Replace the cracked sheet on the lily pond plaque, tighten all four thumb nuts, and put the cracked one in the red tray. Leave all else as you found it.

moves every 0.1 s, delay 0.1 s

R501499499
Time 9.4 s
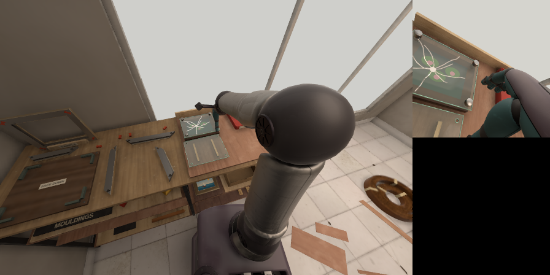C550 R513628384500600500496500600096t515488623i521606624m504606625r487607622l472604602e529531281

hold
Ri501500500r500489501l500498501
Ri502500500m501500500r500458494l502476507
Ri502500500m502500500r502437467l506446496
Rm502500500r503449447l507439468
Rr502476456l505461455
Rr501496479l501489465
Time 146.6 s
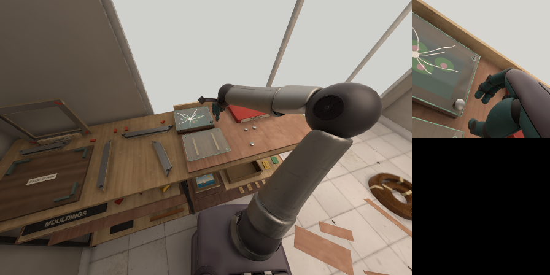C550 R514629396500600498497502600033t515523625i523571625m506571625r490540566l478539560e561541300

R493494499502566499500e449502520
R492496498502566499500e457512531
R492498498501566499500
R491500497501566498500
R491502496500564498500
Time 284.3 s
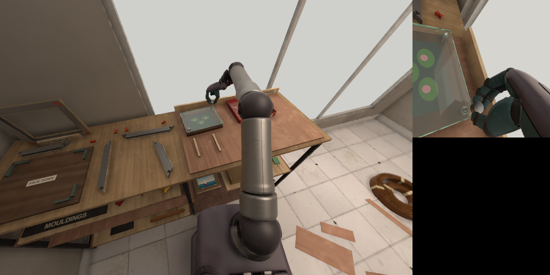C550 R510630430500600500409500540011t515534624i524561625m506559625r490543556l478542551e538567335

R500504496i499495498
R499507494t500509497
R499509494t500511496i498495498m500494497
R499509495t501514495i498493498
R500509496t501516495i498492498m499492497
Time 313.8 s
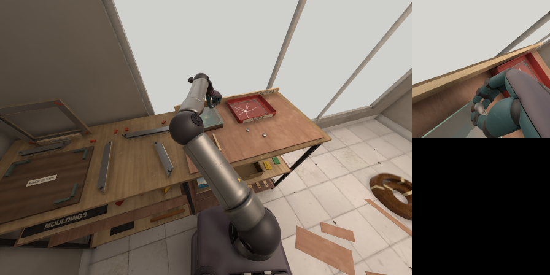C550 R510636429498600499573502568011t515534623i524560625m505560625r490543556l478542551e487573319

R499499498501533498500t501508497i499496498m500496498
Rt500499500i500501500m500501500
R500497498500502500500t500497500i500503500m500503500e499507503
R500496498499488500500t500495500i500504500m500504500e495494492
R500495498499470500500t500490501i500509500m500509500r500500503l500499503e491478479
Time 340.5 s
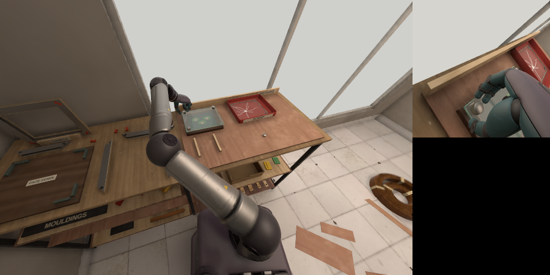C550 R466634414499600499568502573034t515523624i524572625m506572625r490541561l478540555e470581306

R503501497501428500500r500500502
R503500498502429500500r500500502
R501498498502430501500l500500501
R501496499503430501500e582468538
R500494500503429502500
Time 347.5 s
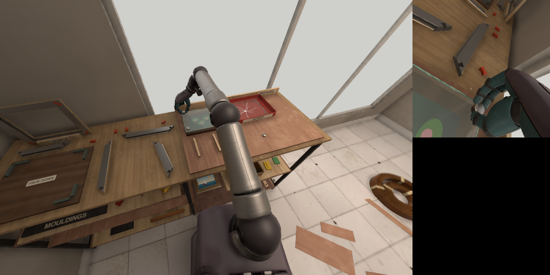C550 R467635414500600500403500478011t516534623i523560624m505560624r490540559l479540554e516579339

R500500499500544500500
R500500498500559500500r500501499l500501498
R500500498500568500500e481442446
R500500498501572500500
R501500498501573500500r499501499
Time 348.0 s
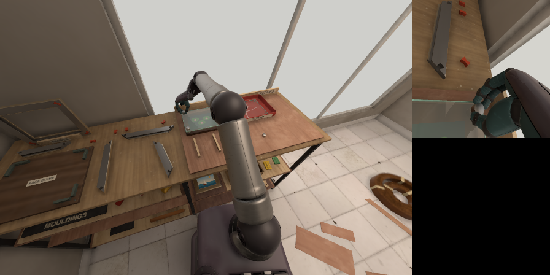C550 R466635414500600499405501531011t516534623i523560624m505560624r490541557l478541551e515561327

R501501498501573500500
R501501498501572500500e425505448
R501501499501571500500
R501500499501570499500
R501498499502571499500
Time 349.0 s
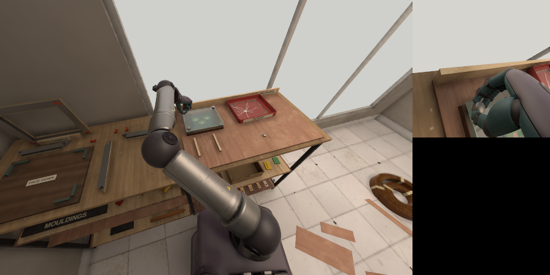C550 R466636414499600498558502581010t515536623i524561624m506562625r490543556l478541551e471577304

R502498499501548498500
R502498498501535499500t501511496i498495498m500493497
R503498498500521499500t501500500i499500500m500499500
R502497498500507500500t500498500i500502500m500502500
R502496498500492500500t500496500i501504500m500504500
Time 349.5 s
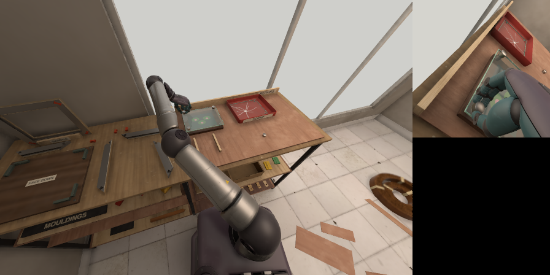C550 R466635414500600500594500534012t515535623i524562625m506563626r490543556l478541551e477592321

R502495498500477500500t500491500i501509500m500508499r500499502l500499501e478481465
R502495498500461500500t500489501i500509501m500507500r500498506l501498505e472470448
R502496498500448500500t500492501i499505501r500499504l501498505
R503497498501438500500m500501500r500497504l501498504
R504498498501431500500r500499505l500500504
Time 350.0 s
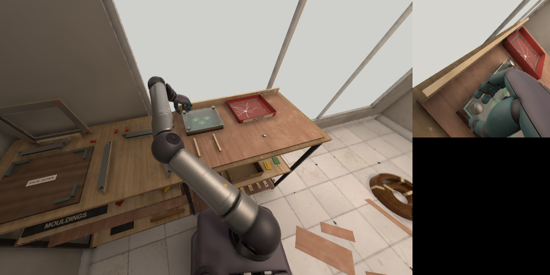C550 R466635414499600499580501561032t515524624i525571626m506571625r490541560l479539555e471585310

R503500497501428500500
R503501497501428500500l500501503
R502501498502429501500r500500502
R501499498502430501500r500500501e579451529
R500496499502430501500
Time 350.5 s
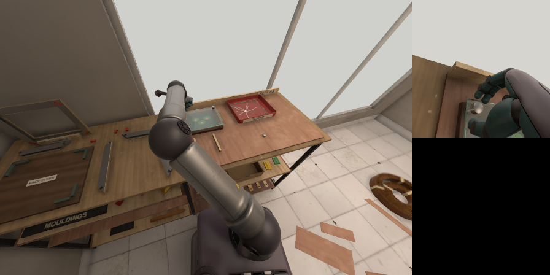C550 R467635414500600497501503600033t515523624i524571626m506571625r490540565l478539559e483561303

R500494499503429502500
R500493501502428502500
R501494501502426503500e556522554
R502494502501426503500e540540557
R502496502501428504500e527556558
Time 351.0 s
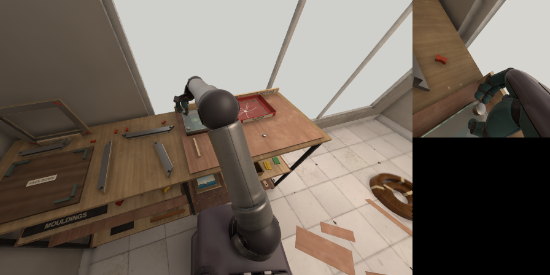C550 R466636413503600498420503561033t515523624i524571626m506571625r490540566l478540560e509555319

R504498501500436503500t500511500i500494499m500489500
R505501500500449503500
R505502499499464502500t500507500i500494500m500495500
Rt500498500i500496500m500497500
R503501499i500496500
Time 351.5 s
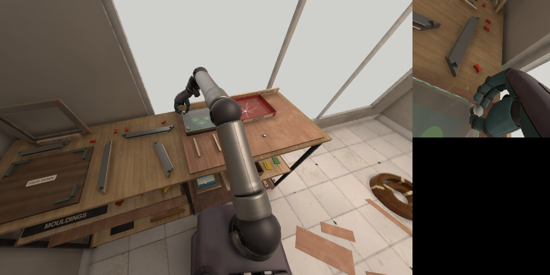C550 R466635414500600500401500486018t515530625i524565625m506561625r490540566l478540560e516575337

R502500499500496500500t500501500i499500500m500499500
Rt501513497i499496499m500496498r500501499l501500499
R502499499t502524492i499492497m499491495r500500497l501500497
Rt502524492i499490497m499489495
R501499498500505500500t501517494i499494498m499491496r500500497
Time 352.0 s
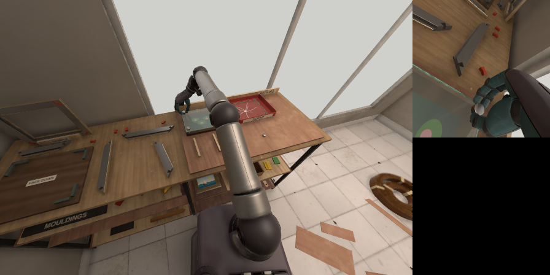C550 R467636414500600500403500477013t516533624i523560624m506561625r490540565l479540558e516580339

R500498498500513500500t501517494i499494498m500490496r500500497l500500498
R500498498500527500500l500500498
R500499498500543500500r500500497l500500498
R500499498500558500500t501520493i499493498m500489495r500501497l501501498
R500499498501567500500t502523491i498492497m499489495l501501498e481443446
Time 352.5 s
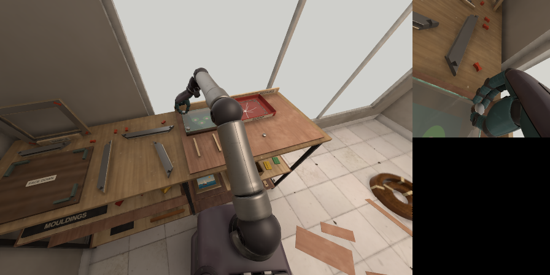C550 R466636414501600499400501499011t516533624i524559624m506560625r490540560l479540555e516570334

R501499497501572500500t502526489i498491497m499487494r500501498l500501498
R501499497501573500500r500501498l500500498
R501499498501573500500l500501498
R501500498501571500500t503524490e425504449
R501499499501570500500m500487494r499501499l500501499
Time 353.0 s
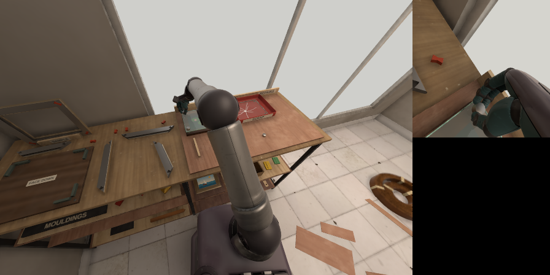C550 R466636414501600498437502578010t515534623i523559624m506560625r490541557l479541552e505554314

R501499499502570500500
R501498499502571499500
R500498499502573498500
R500498499501574498500
R500498499501571498500
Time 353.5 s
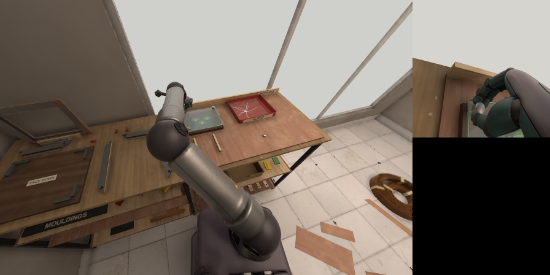C550 R467636414499600498524502597011t515535623i523560624m506561625r490542556l478542551e476567301

R499498499501567498500
R500498498501558498500
R500498498501548498500i498490496m499485493r500501500
R501498497501534499500t501512496i499495498m500492497
R502498497500520499500t500499500i500499500m500499500r500499500
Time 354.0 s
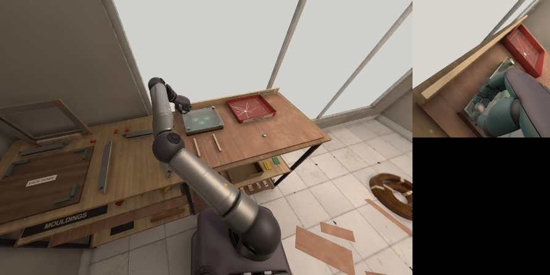C550 R466636414499600500588501547011t515535623i523560624m506561625r490542556l478542551e473589315

R502497497500506500500t500498500i500502500m500502500r500499500
R502496497499492500500t500496500i500504500m500504500
R501496498499476501500t500491500i500510500m500509499r500499502l500499501e479483467
R501496498500460500500t500491500i500511500r500499506l501497503
R502497498500448500500i500506501m500505500l500499504
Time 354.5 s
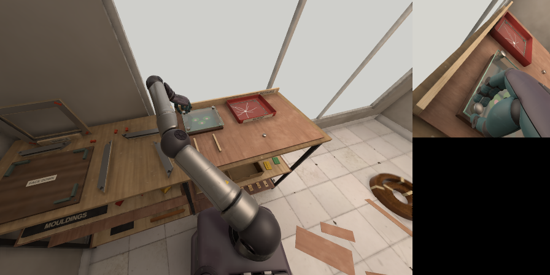C550 R466635414500600499592500540021t515529624i524565625m506566625r490541557l478542551e475591318

R503497498501437500500l500499503
R504498497501430500500r500500502l500501504
R503500497501427500500t500500501r500500502l501499504
R503501497501427500500r500500502l501499504
R502500498502428500500r500500502
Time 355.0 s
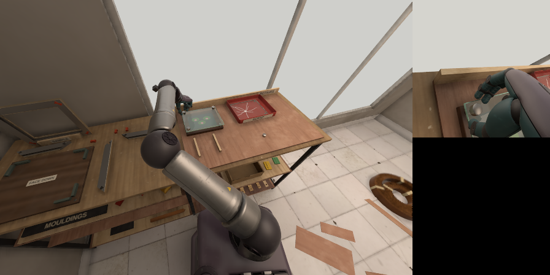C550 R466635414499600498536502593034t515522624i524571626m506571625r490540563l478540557e473571301

R501498499502429501500r500500502e581452530
R500496499503429501500
R499495499502428502500r500500501
R500494500502426503500
R501495501501423503500e555527557
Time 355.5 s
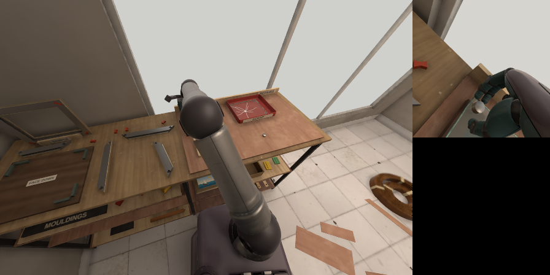C550 R467636413502600498447503585033t515523625i524571626m506571625r490540566l479539559e501554312

R502496502501428504500t500511500i500489500m500489500e539540556
R503498501501442504500t500507499i500496499m500497499e524543547
R504500501501459503500t501517495i499491497m500492497r500500498l500500498
Rt502525491i498487496m499488495r500500497l501500497
R503499499500489501500t503527490i498486496m499487495r500500497
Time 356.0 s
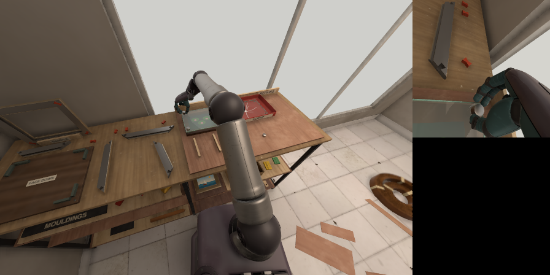C550 R466635414501600500401501515018t515531624i523564624m506565624r490540565l479539559e515565329

R501499499r500500497l501501497
Rm500491496r500500497
Rt501523490l500500498
Rr500500497l500500498
R501499499500503500500l500500498
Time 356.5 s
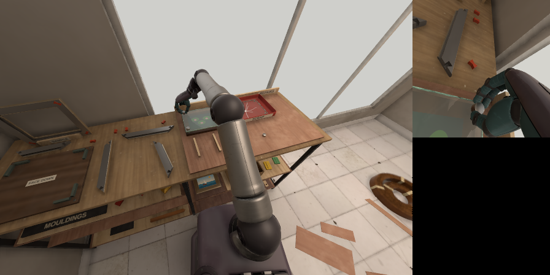C550 R467635414500600500400500506011t516535623i523561624m506561623r490540560l479540555e516567332

R500499499500511500500
R500499499500524500500r500501498l500501498
R500499499500541500500
R500499498500555500500
R500500498500564500500r499501499l500501499
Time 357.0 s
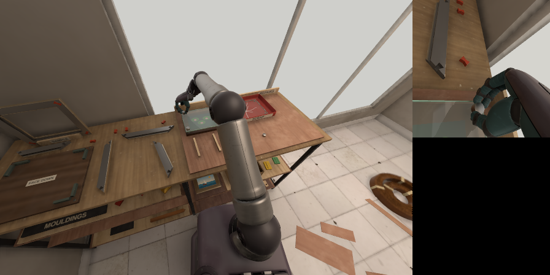C550 R466635414500600499405501531011t516535623i523560624m506561623r490541557l479541552e515562328

R500500498501568500500e452475449
R501500499501569500500
R501500499501569499500r500502499
R501500500501569499500
R501499500502569499500e414546462
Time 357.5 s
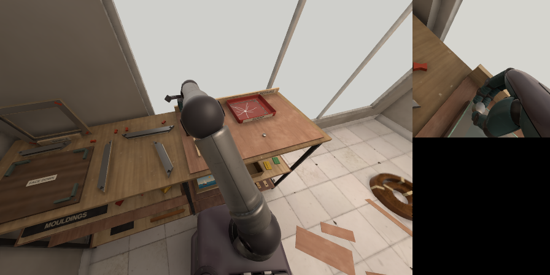C550 R466636414500600498463502593011t514535623i523560624m506562624r490543556l478541551e498554310

R501498500502570499500
R501498499502564499500
R501498499502553498500
R501498499502538498500
R502499499501523499500
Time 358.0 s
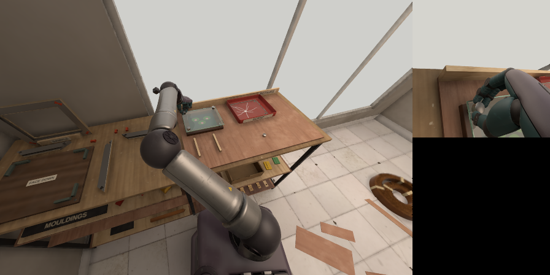C550 R466636414499600499543501590011t514535623i523560624m506562624r490543556l478541551e473572301

hold
R502499498500505500500t504522491m500489496
hold
hold
R501499499
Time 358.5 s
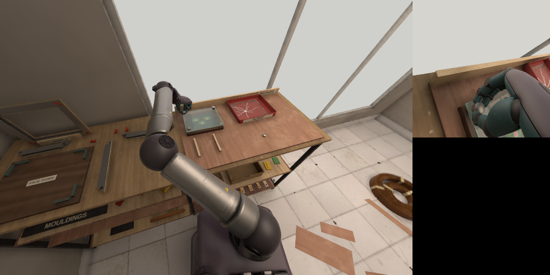C550 R466636414500600500556500583011t514535623i523561624m507563624r490543556l478541551e469577302

R500499499500503500500
R500499499500510500500
R500499499500517500500t505522491i498489496m499488495
R501499499500522500500
R501499499500521500500
hold
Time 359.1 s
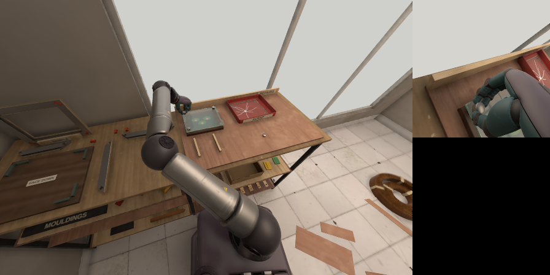C550 R466636414500600500566500575011t515536623i523560624m506563624r490543556l478541551e469581304

Rt504515494i499493497m499491496
Rt504516494m499490496
Rt505519493i499491497m500489495
Rt505522491i498490496m500487494
hold
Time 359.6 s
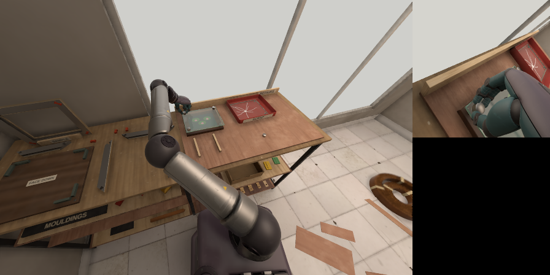C550 R466636414500600500575500566011t515535623i523560624m506563624r490543556l478541551e469584307

Rt503512496i499495498m499493497
Rt500501500i500499500m500499500
Rt500498500i500502500m500502500
Rt500496500i500504500m500504500
R501496499t500491500i500508500m500508500r500499502l500499501
R501490499t500490501i500510501m500508501r500497503l500499503
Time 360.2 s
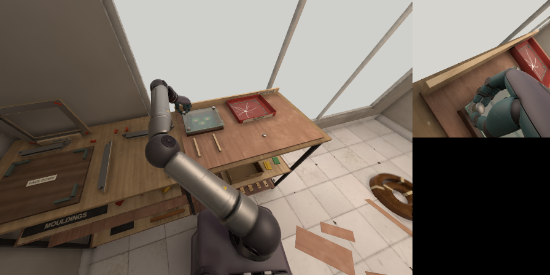C550 R466636414500600499575500566016t515533623i523562624m506565624r490543556l478541551e469584307

R505482498500499500500t500493501i500506501m500503501r500498507
R513473496500495500500r500500505l501499505e503485491
R527471492500488500500m500499500r500500503e503472479
R545476486500479501500r500500502l500500503e506458466
R562486480500472500500r500500502l500500502e516444461
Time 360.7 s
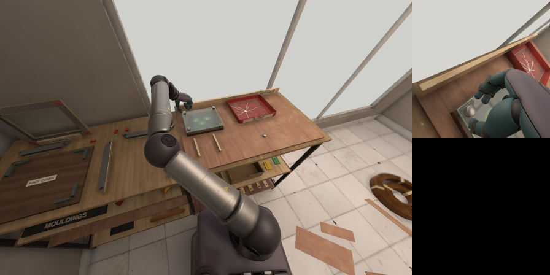C550 R469630413500600499572500569032t515523624i523570625m506571625r490541562l479540556e470580305

R572494476500467500500r500500502e529436463
R576499474500465500500r500500502l500500501
R577501474500464500500l500500501
R577502474501464500500r500499501
R577501474501464500500
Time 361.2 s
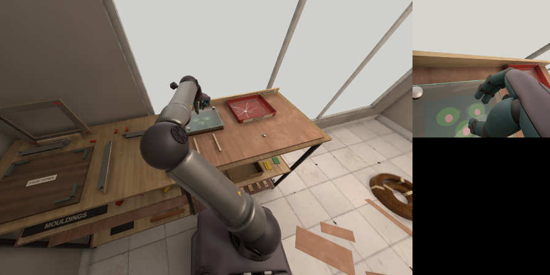C550 R494626406499600499539501592032t515523624i523570625m506571625r490541565l478540558e482556293

R576500474501464499500
R574498475501465499500l501499501
R573497475501465499500e582473496
R574497475501465500500e569483499
R575497475501464500500
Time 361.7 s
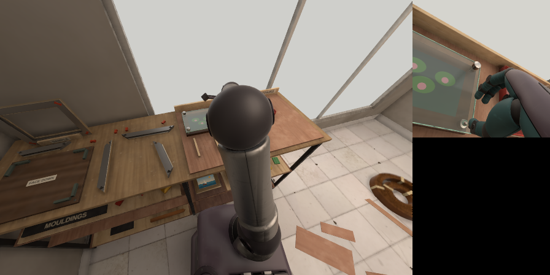C550 R522627396500600498493502600032t515523624i523570625m506571625r490540566l479539560e516536291

R576497476502464500500
R577497476502463500500
R577497476502463501500
R577498476501463501500
R577499476500464501500
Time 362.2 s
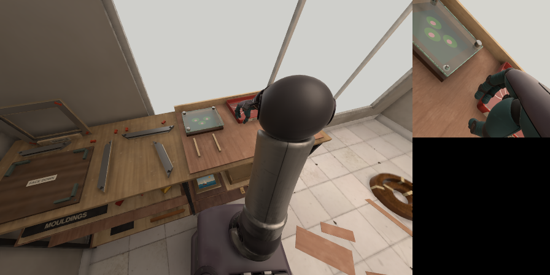C550 R551626387500600499449501586032t515523624i523570625m506571625r490540566l479539560e535535294

R575504476500465500500
R569517477500468500500e539525537
R557529480500474500500e535526536
R537536486500483500500
R519534492
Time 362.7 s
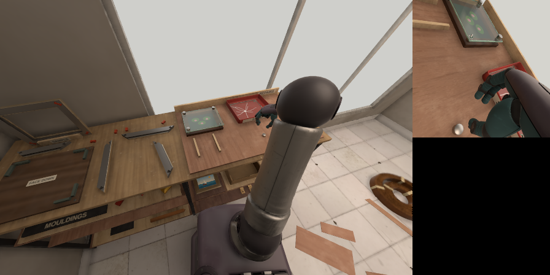C550 R577630379500600500417500556032t515523624i523570625m506571625r490540566l479539560e549542307

R507523496500496500500
hold
R500504499
hold
hold
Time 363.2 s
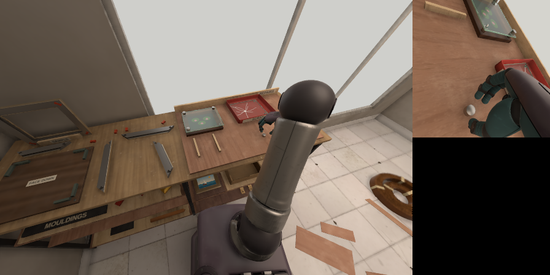C550 R582639377500600500413500549032t515523624i523570625m506571625r490540566l479539560e553546312

hold
hold
hold
R499500500
hold
hold
R499500499
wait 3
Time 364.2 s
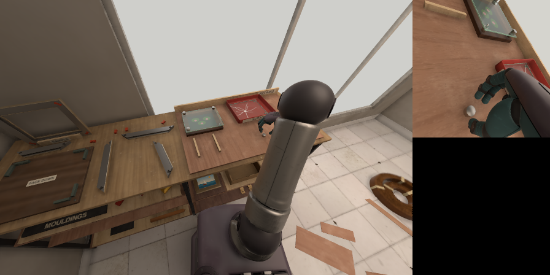C550 R582639377500600500413500549032t515523624i523570625m506571625r490540566l479539560e553546312

R500504499
R500509499t500501500i500501500
R499515499t501508499i500497500m500496499r500500499l500500499
R499517499t500503500m500497500r500500501l500501500
R499515499t501507499m500496499r500500499l500500499
R500512499t500502500i500497500m500497500r500500501l500500501
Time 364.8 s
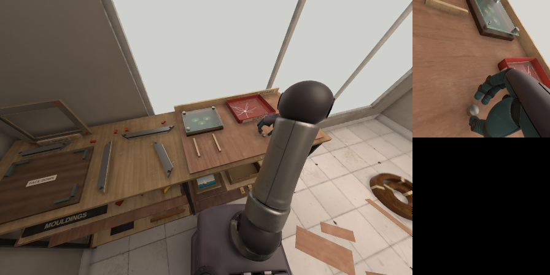C550 R582643377500600500413500549025t515528624i523568625m506568625r490540566l479539559e554547313

Ri500496500m500496500
Rt499501501
Rt499502501i500496501m500496501
Rt500503500i500496500m500496500
Rt500503499i500499500m500499500r500500499l500500499
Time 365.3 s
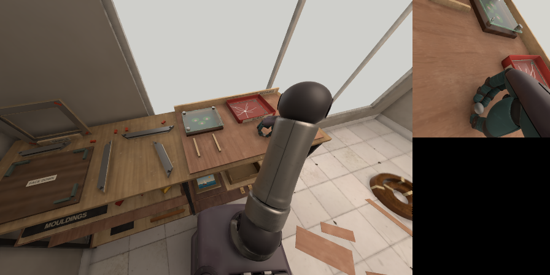C550 R582646377500600500413500549018t515530624i523564625m506563625r490540567l479539560e555548314

R500499499t501514496i499494498m500494498r500501498l500500498
R500494499t502524491i498489496m500490495r500500497l501500497
R500486499t503527489i498486495m499487494r500500497
R500473499r500500497l501501497
R497461500500499500500t502523490i498486494r500500497
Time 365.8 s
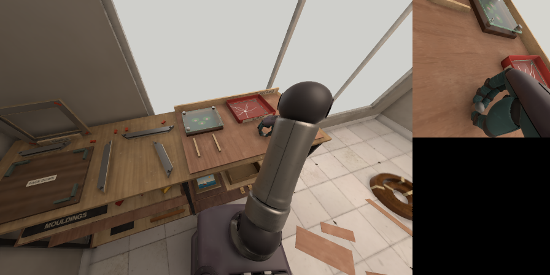C550 R582645377500600500413500549010t515536623i523562625m506561625r490540564l479539557e555548314

R482453504500495500500r500500497l501500498
R464453509500490500500r500500497l500500498e480488488
R445463515500484500500
R432477518500481500500i497486495r500501497l500500498
R425488521500478501500
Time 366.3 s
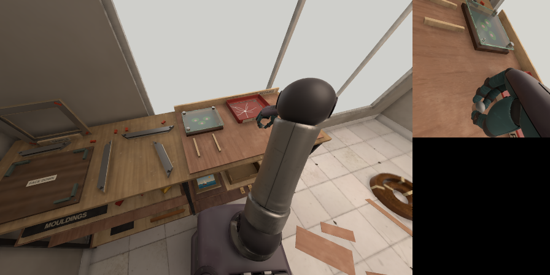C550 R574629380500600500409500541009t516536623i524561625m505560624r490540559l479540554e549544309

R422495521500477501500m501488494l500501498
R421498521500477501500
R420499521500477500500t501523491r499501499e477510517
R420499521500477500500e475513519
R422500521500478500500i498486495l500501499
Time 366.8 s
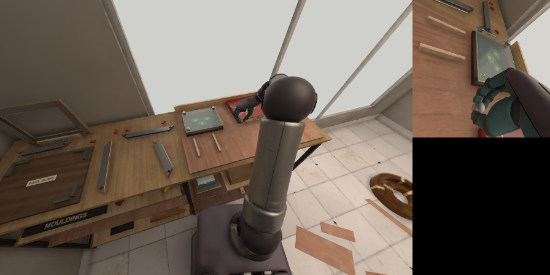C550 R545627388500600500401500513010t516536623i523561625m506560624r490541557l478541552e542545312

R437505517500482501500t501524490r500501499
R455510511501487501500
R475510506t501523491i498487496m499489495r500501499
hold
hold
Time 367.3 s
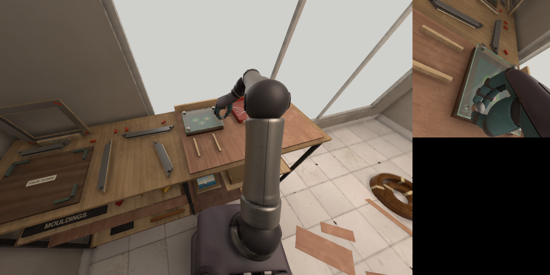C550 R522629394500600500400500490010t515535624i524561625m506560624r490542556l478542551e535550319

Rt501520492i498489496m500490496
Rt501518493i498490496m500491496
Rt500516494m500492496
Rt500515495i498491497m500492497
Rt500517494
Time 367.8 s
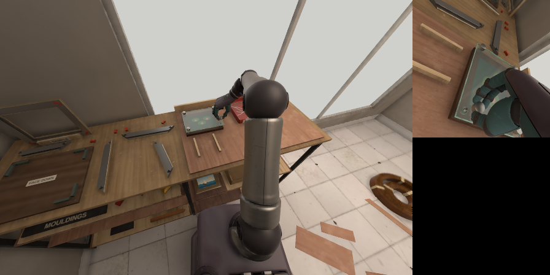C550 R521630395500600500401500490010t515535624i524561625m505560624r490543556l478542551e535550319

R502499499t501520492i498489496m500490496
hold
hold
R502502496
R502506493499499499500
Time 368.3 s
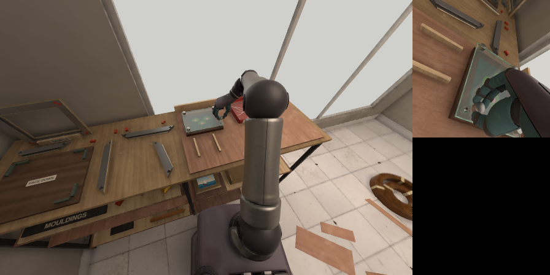C550 R521630395500600500401500490010t514535624i524560625m506560625r490543556l478542551e535550319

R502509492
R502510492
R501509495500500500500
R501508497
R501506499501496500500
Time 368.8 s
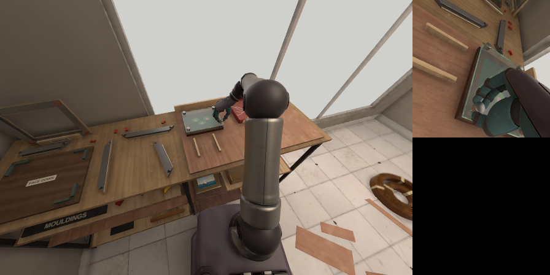C550 R522633393500600499401500489010t514535623i524560625m506560625r490543556l478542551e535550319

R501506499500492500500
R501505499500485500500
R501504499500480501500
R501503499500476500500
R501502500500476500500
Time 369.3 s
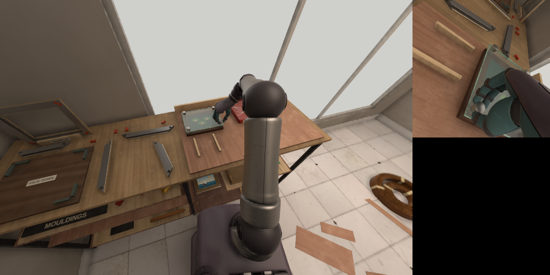C550 R522635393500600500403500477010t514535623i524560625m506560625r490543556l478542551e535552322

R501500500500482500500
hold
hold
R502499499500498500500
hold
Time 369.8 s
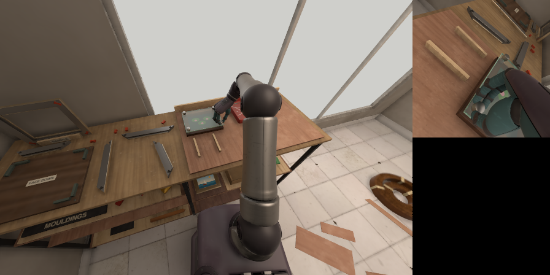C550 R522636393500600500410500457010t516535623i524560625m505560625r490543556l478542551e536556326

hold
R501499498500508500500e497496496
R501499498500518500500
R501499498500538500500
R501499498500555499500
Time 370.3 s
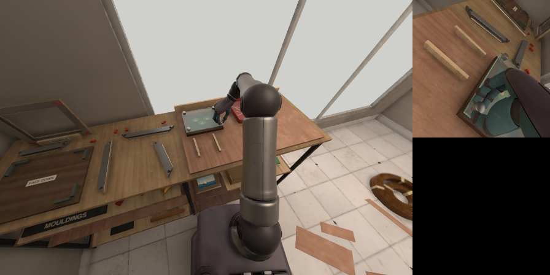C550 R522636393500600499408500461010t516536623i524560625m505560625r490543556l478542551e535555325

R501499497500568499500e490462453
R500499497501574500500
R500499497501577500500
R500499498501577500500
R500499498501573500500e473478451
